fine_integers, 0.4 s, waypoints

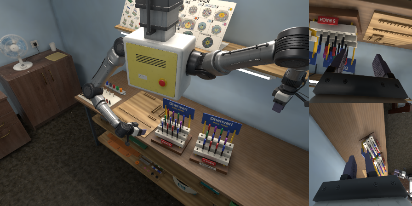R 130 -591 533, 0 0 -100, -94 33 0, 24. L -28 129 173, 79 -22 -58, 26 96 0, 70. Base. Camera -807 -414 1171, 68 37 -63, 48 -88 -1
13023,-59066,53300,-18205,25572,3,2428,-2835,12884,17302,2905,21689,-1550,7007,0,0,0

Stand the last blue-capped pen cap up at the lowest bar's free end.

done
